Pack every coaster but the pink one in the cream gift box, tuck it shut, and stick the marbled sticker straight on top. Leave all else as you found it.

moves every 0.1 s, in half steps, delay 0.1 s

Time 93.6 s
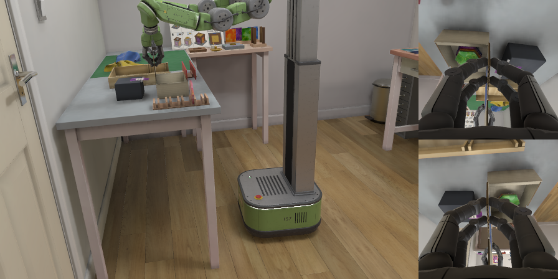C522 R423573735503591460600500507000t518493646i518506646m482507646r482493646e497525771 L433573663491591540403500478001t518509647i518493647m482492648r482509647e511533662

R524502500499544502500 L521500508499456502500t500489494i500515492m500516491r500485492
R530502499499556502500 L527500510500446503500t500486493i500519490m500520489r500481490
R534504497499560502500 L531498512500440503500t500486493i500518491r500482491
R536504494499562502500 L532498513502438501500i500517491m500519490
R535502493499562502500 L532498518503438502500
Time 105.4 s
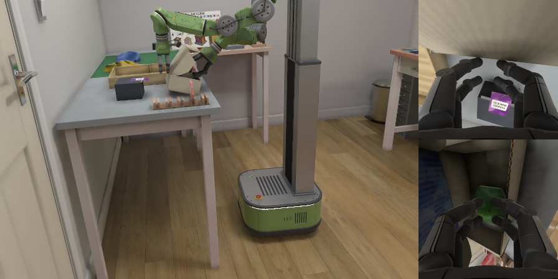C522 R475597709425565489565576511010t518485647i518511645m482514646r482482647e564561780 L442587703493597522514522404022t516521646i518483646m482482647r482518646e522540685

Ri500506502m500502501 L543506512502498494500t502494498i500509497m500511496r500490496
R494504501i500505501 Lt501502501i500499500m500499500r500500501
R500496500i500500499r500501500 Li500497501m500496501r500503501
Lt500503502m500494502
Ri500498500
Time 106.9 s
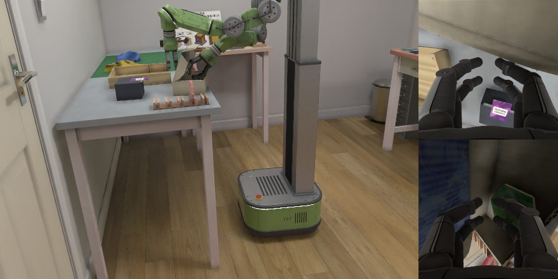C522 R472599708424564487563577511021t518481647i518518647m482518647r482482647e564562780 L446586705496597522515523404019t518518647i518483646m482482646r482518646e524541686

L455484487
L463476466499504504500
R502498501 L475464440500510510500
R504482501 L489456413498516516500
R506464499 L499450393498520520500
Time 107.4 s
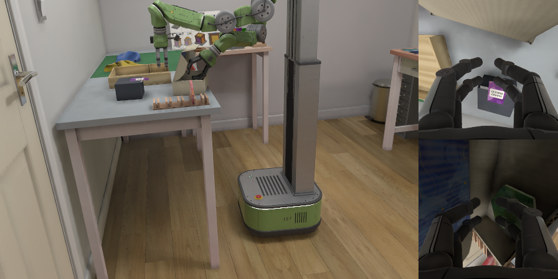C522 R472598709424564487563577511024t518480647i518520647m482520647r482480647e564561780 L437579693492597523508523403018t518517647i518483646m482482646r482518646e518536681

R517462497499504494500 L507456394497524525500
R527474497499508487500 L515468405494528525500
R537484497501510481500 L519474412491528526500
R540492497502512480500 L520476418491528526500
R541496498501512481500 L524478429491528526500
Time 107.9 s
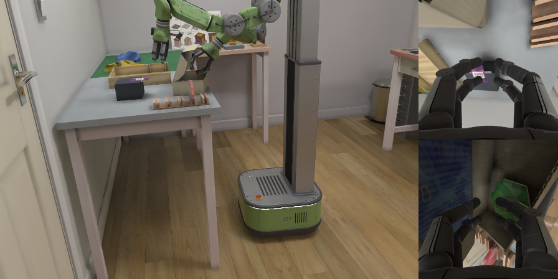C522 R479592708432573492572569506024t518480647i518520647m482520647r482480647e562559778 L440570667475594522479517404018t518517647i518483646m482482646r482518646e525540671

R538498498500514480500 L532480439491528526500
R536500499500514480500 L543482457490526525500
R531502498501512481500 L555484475487526525500
R527504500503512482500e494492488 L560486489487526525500e560544506
R524506500503512482500 L562486493487526525500
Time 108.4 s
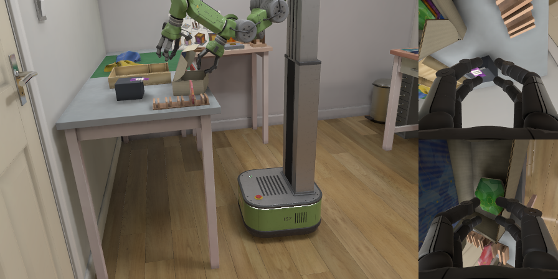C522 R488593707444583500583556498024t518480647i518520647m482520647r482480647e560557773 L451565656459589521454500411018t518517647i518483646m482482646r482518646e539548669

R523506499502512484500 L552490496489520519500
R521504498501510486500 L538494498492514514500
R514504501500506490500 L520496500495510506500
L509498501
L502498501500500500500
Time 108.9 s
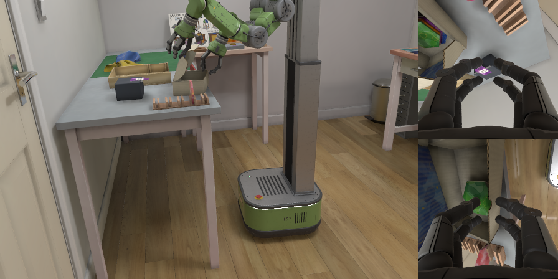C522 R493595707453588504588547492024t518480647i518520647m482520647r482480647e558555770 L459564655451585521444488418018t518517647i518483646m482482646r482518646e547553670

hold
hold
hold
hold
L502498504
R500500503 L499500504
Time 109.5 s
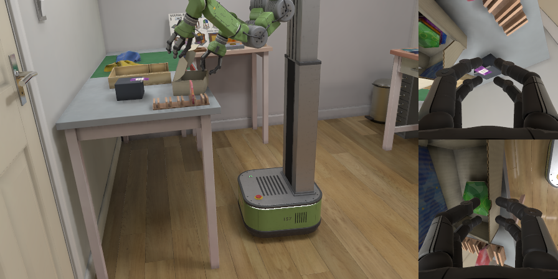C522 R493595707453588504588547492024t518480647i518520647m482520647r482480647e558555770 L459564655451585521445488418018t518517647i518483646m482482646r482518646e547553670

hold
hold
hold
R494514501500500490500t500503500i500498500m500498500r500503500
R489528502498502482500t500506500i500494500m500495500r500506500
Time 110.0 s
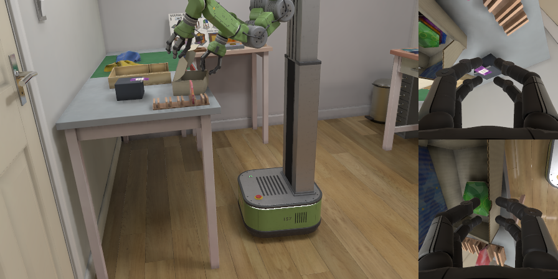C522 R492596707456590504589545492023t518480647i518520647m482520647r482480647e558555770 L459564655451585521445488418018t518517647i518483646m482482646r482518646e547553670

R486532502498502479500t500506500m500495500
R490530503498500482500t500506500i500494500m500494500r500506500
R496520502498500489500t500506500i500494500m500494500r500506500
R500510503t500506500i500494500m500494500r500506500
R503504502t500506500i500494500m500494500r500506500
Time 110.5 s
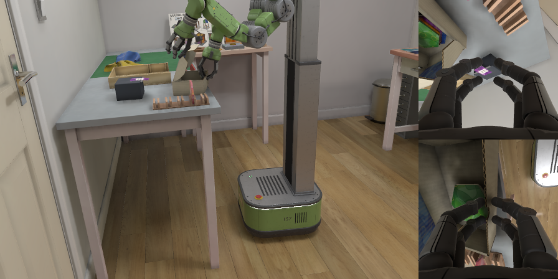C522 R490603707468595503594532491005t518490647i518511647m482512647r482489647e554556767 L458564655451585521445488418018t518517647i518483646m482482646r482518646e547553671

R503502502t500506500i500494500m500494500r500506500
R503502502t500501499i500499499m500494499r500505499
R500504503500498500500t500505498i500495498m500496498r500505498
R489504502500494500500t500509495i500489495m500491495r500511494
R477502501500492500500t500513494i500484493m500486493r500516492
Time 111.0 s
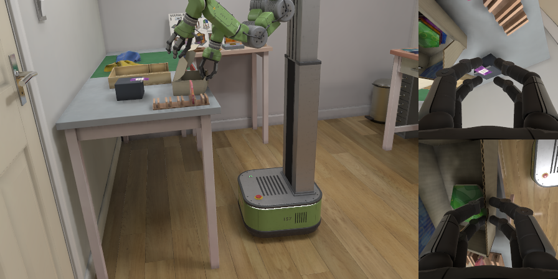C522 R489603707468595503594532492000t518493647i518509647m482508647r482492647e554556767 L459564655451585521445488418018t518517647i518483646m482482646r482518646e547553670

R468502499500490500500i500483492m500485493r500516492
R466500500500488500500
R466500500500486500500i500484493
R466500500499488502500
R467500501499488502500
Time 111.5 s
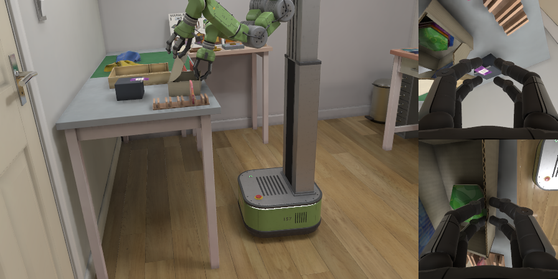C522 R481603706468595499595532502000t518493647i518508646m482508646r482493647e550555765 L458564655451585521445488418018t518517647i518483646m482482646r482518646e547553670

R467500501499488502500
R467500498499488502500
R467500498500488503500
R468500499500488503500
R474500501500490500500
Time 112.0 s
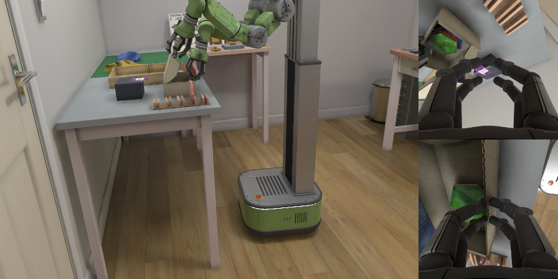C522 R472603706468595496594532512000t518493647i518508646m482508646r482493647e546554762 L459564655451585521445488418018t518517647i518483646m482482646r482518646e547553670

R486500502500494500500
hold
hold
R502498501499500502500t500508496i500488495m500489495r500512494 Lt500503500i500498500m500498500r500502500
Rt500503499i500496499m500496499r500504499
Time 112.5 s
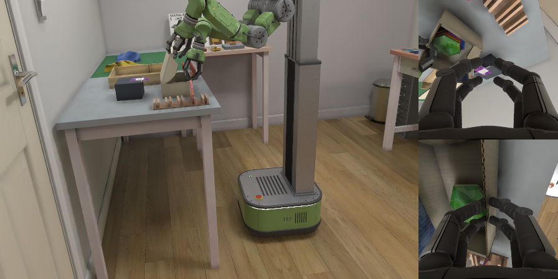C522 R470603706468595495593532515000t518493647i518508647m482508646r482493647e545554762 L459564655451585521445488418019t518517647i518482646m482482646r482518646e547553670

Rt500499500i500501500m500501500r500499500 Lt500502500
R502494501t500499500i500501500m500501500r500499500
R508478503t500498500i500502500m500502500r500498500
R515460506499502502500t500498499i500502499m500502499r500498499
R518452516496508502500t500494499i500505500m500505500r500495499
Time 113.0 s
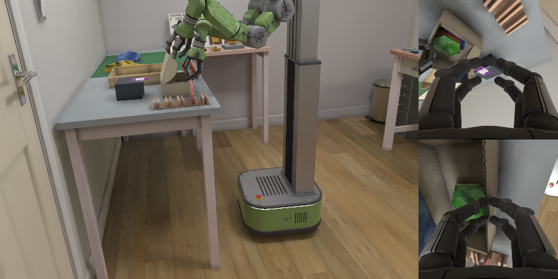C522 R471599706467594495593533514004t518490647i518510647m482510646r482490647e546553763 L458564655451585521445489418023t518520647i518481646m482481646r482520646e547553670

R515456531491514506500t500489499i500510500m500511500r500489499 L505496504
R507460552485526511500
R501466570478536514500
R496470574472540514500i500503500
R488470571471540516500
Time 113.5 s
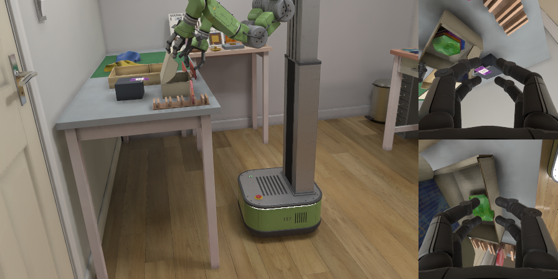C522 R472589719457589489590542485025t518479646i518520647m482521646r482479646e555556773 L459564655451585521445488418023t518520647i518481646m482481646r482520646e547553671

R479468559468540517500
R474468550467538515500
R470470545465538514500
R467470543465536514500 L503500502500500503500
R467470543463534513500 L506510512501496508500
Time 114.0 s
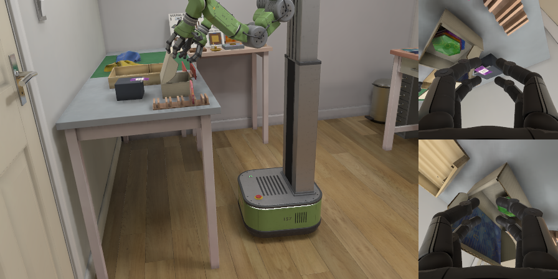C522 R464581732440578481571541443026t518479646i518521647m482521646r482479646e564559781 L459564656451584521445488418023t518520647i518481646m482481646r482520646e548553671

R468470544462534512500 L512520524503492517500
R468472544459532512500 L517524532505488524500
R469472539460530511500 L517524532506488526500
R474480526467524508500 L517524532506488526500
R479492509473518507500 L515526531506488526500
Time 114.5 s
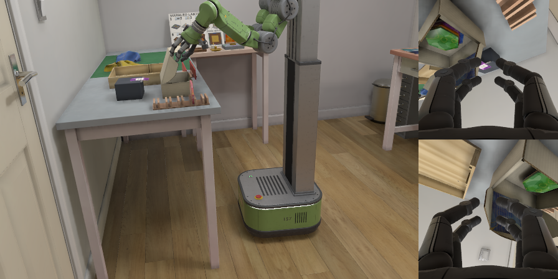C522 R455573742427564475549521415026t518479646i518521647m482521646r482479646e568562782 L461570663434572519456482412023t518520647i518481646m482481646r482520646e564562679

R481502496478514506500 L514526528506490526500
R484504491482510504500 L514522525505492524500
R492502494490506503500 L508512516504494515500
hold
R503500500500500500500
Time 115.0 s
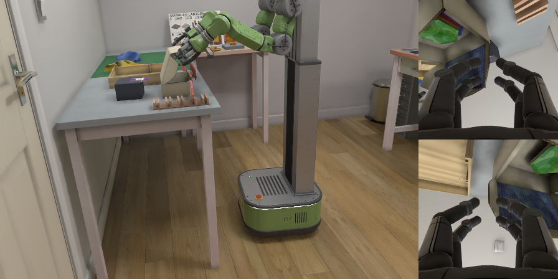C522 R452574741423558473541511409026t518479646i518521647m482521646r482479646e568563782 L463574667422560516465479409023t518520647i518481646m482481646r482520646e578565685

L503500500
R504498501t500497500i500504500m500503500r500497500 L500502500t500497500i500502500m500502500r500498500
R522494504501500498500t500491500i500509500m500509500r500491500 L486512505t500495500i500505500m500505500r500496500
R542492500501502496500t500486500i500514500m500514500r500486500 L473522510t500495500r500496500
R551510480501504486500t500483500i500517500m500517500r500483500 L467526511t500495500i500505500m500505500r500496500
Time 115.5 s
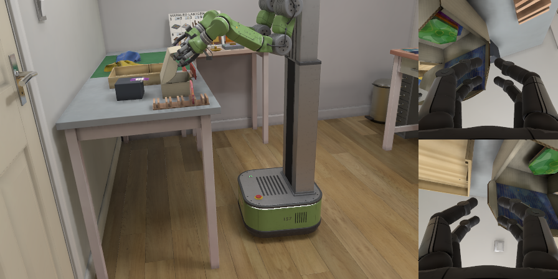C522 R456573741424560473541511409041t518471646i518528647m482528647r482471646e571562783 L460577668422560517464479409015t518515647i518484646m482484646r482517646e576565684

R550532458500506476500t500483500i500519500m500518500r500482500 L471524509500502500500t500495500i500505500m500505500r500496500
R550544445502506470500t500486500i500516500m500516500r500485500 L483516507498508499500t500495500i500505500m500505500r500496500
R549546442503506468500m500510500r500490500 L491508506496512499500t500495500i500505500m500505500r500496500
R549546442503508468500 L496504505497506500500t501500500i500505500m500505500r500496500
R547542442503508468500 L502502504500496500500t500502500i500505500m500505500r500496500
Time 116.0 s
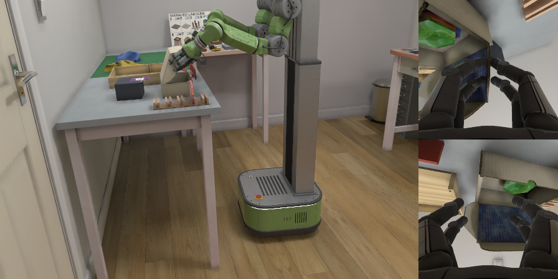C522 R469584728440577479537503407081t518452646i518548647m482548647r482452647e566562782 L455581670423561520460478411002t518509647i518491647m482491647r482511646e573566683

R536534447503508468500 L504500505503492500500t500502500i500505500m500505500r500496500
R522524452504510471500 L504498505504492501500m500501500r500495500
R508516454504510471500 L502496504504490498500t500496498i500504498m500504498r500496498
R500510456505510469500 L498494503505490494500t500491496i500510494m500511494r500488494
R494504456505512469500 L493492503505494489500t500486493i500517490m500518490r500482490
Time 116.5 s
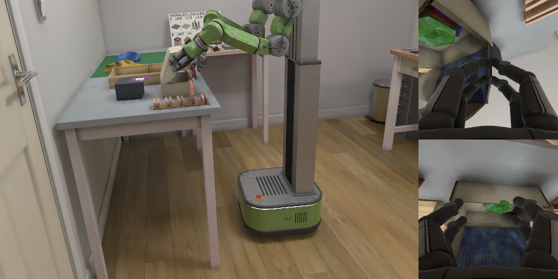C522 R474591715462592487528498404081t518451646i518549647m482548647r482451647e553559771 L455581671423562515467482408000t518511646i518495646m482493646r482509646e573566683

R495504459505512469500 L490490503505496486500t500486494i500518491m500519490r500481491
R495504459506512472500 L488488503504494481500i500517491r500482491
R497506460506512472500 L486484502505492479500
R498506469506510475500 L486486502504492481500
R495504479505506479500 L489488502502494487500
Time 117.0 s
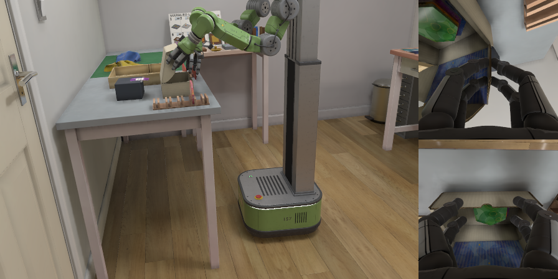C522 R473593704486599495516498401081t518451646i518549647m482548647r482451647e538551757 L452579671433573514470491405000t518509646i518495646m482494646r482508646e562564680

R493506490505502484500
R492506497505500486500 L502496504501500498500
R492506501504500488500
R492504501503500490500
L502496501
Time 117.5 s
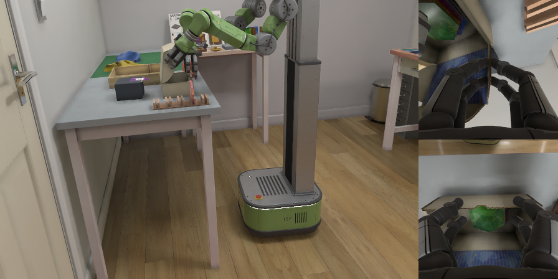C522 R471595702499600500515500401081t518451646i518549647m482548647r482451647e530546752 L451578671435575514471493405000t518509646i518495646m482494646r482508646e560563679

R500500503501500498500
R502498504500500500500
hold
hold
hold
R503516502
